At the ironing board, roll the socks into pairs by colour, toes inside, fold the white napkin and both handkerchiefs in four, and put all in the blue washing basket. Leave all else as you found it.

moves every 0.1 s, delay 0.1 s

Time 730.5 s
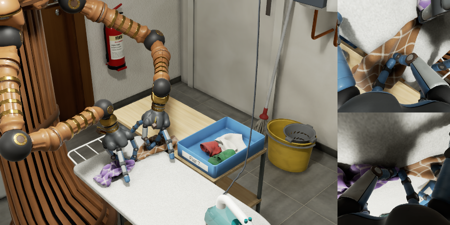C531 R446801660528596504596472509000t500499674i646500657m512518680r354500657e361720577 L471801687481597483426474437000t500511679i639500661m500495675r360500660e475721802

Lt500507500
R495506494 Lt500504500
R493506493 Lt500500501
R492506492e500495497 Lt500494501
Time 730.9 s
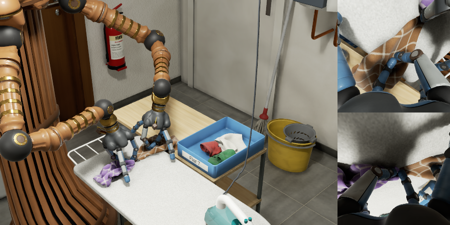C531 R446801659528596504596472509001t500499674i646500657m513519680r354500657e360720577 L471802687481597483426475437000t500516677i639500661m500498673r360500660e475721802

R492506491 Lt500493501
R493506490 Lt500493500
R493506491 Lt500492499
R492506491
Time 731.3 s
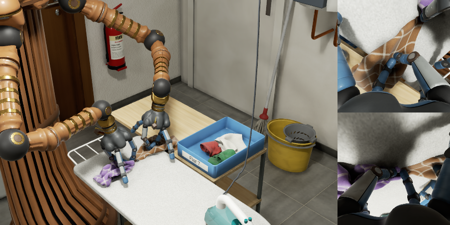C531 R444801658528596504595472509005t500499673i646500657m517523681r354500657e358718575 L471801687481597483426474437000t500512680i639500661m500495675r360500660e475721802

R492506490 Lt500495498
R492506490 Lt500497497
R492506490 Lt500505499
R492505490 Lt500508500
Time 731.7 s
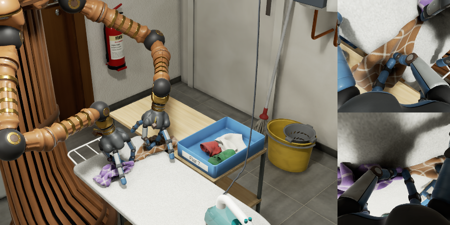C531 R442801656528596504595471509009t500499673i646500657m520528683r354500657e356717574 L471801687480597483426474438000t500512680i639500661m500495675r360500660e474721802

R492505489 Lt500508500
R492505490 Lt500504499
R493505492 Lt500499500
R493505492 Lt500493501
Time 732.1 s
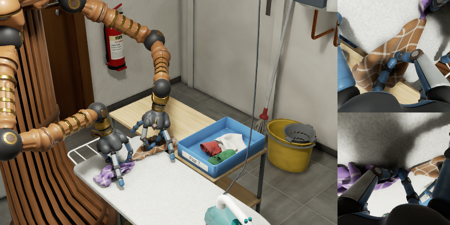C531 R440801654528596504596472509000t500499673i646500657m512517679r354500657e353716573 L471802687481597483426475437000t500518678i639500661m500498673r360500660e474721802

R493505493
R495505494 Lt500493500
Lt500492499
Lt500491498
